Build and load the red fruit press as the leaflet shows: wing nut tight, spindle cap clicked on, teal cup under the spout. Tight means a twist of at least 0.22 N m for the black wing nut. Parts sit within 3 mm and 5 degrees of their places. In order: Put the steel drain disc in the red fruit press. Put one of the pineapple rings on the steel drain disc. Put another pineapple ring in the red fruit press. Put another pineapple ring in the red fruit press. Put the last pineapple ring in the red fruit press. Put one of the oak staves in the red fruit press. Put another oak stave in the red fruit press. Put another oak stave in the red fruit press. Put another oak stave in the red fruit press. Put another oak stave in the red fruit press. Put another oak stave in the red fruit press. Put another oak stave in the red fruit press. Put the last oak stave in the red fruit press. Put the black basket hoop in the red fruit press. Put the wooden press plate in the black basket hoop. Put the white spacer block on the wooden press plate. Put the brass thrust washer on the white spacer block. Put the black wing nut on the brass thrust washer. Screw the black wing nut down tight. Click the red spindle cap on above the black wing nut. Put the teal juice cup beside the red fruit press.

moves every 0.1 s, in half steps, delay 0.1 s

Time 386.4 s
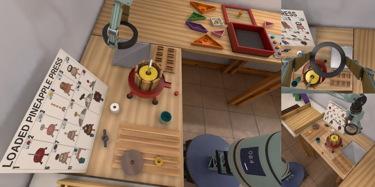C563 R487598368486599504522499598148e590467305

R596492419
R594510422
R587528427
R563554446
R538578467
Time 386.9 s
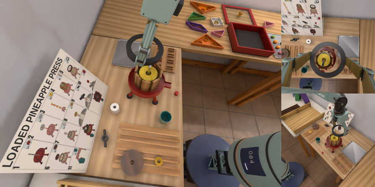C563 R513598348486599504522499598148e608450291

R517586486
R504580495
R501558498
R500536500
R500516500
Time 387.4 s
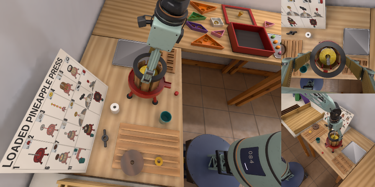C563 R518618343489599502522500598148e602455295

hold
hold
hold
R500506500
R499514502
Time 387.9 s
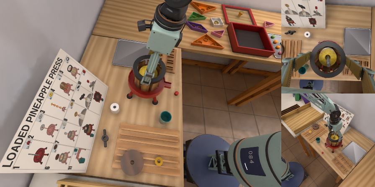C563 R518620343488599503522500598148e601456295

R499518502
R500516500
R501514498
R500512500500500500515
R500508500500500500513
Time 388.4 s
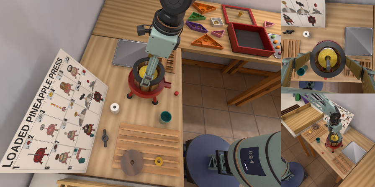C563 R518625343489599503522500598148e599458297

hold
hold
hold
hold
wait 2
R503482500
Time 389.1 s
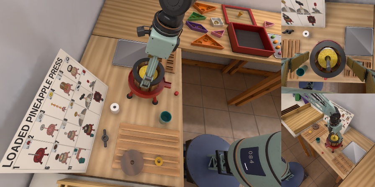C563 R518625343488599503522500598161e598458297

R505460497500500500461
R517434483500504500500
R528426463498508499500
R542442431498516499500
R548472402497524495500
